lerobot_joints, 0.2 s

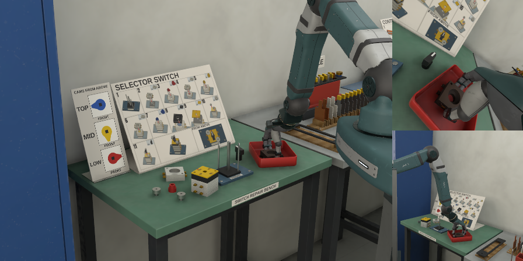R joints 82 56 110 -23 2, 152 -530 25, 2 1 -100, 12 -99 0, 55, tips 15 11 124, 24 81 125, 7 81 125. Torso joints 778. Base. Camera 698 1120 757, -16 -92 -36, -99 17 0
{"j1.pos": 81.8, "j2.pos": 56.3, "j3.pos": 109.9, "j4.pos": -22.9, "j5.pos": 1.7, "grip.pos": 57, "thumb_x.pos": 15.1, "thumb_y.pos": 10.7, "thumb_z.pos": 124.4, "index_x.pos": 24.1, "index_y.pos": 80.8, "index_z.pos": 125.3, "middle_x.pos": 7.1, "middle_y.pos": 80.9, "middle_z.pos": 125.2, "t1.pos": 777.6, "forward.pos": 0.0, "left.pos": 0.0, "turn_left.pos": 0.0}

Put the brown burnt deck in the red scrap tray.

{"j1.pos": 81.8, "j2.pos": 56.3, "j3.pos": 109.8, "j4.pos": -22.9, "j5.pos": 1.7, "grip.pos": 66, "thumb_x.pos": 15.1, "thumb_y.pos": 5.7, "thumb_z.pos": 124.4, "index_x.pos": 24.1, "index_y.pos": 85.8, "index_z.pos": 125.3, "middle_x.pos": 7.1, "middle_y.pos": 85.9, "middle_z.pos": 125.2, "t1.pos": 777.5, "forward.pos": 0.0, "left.pos": 0.0, "turn_left.pos": 0.0}
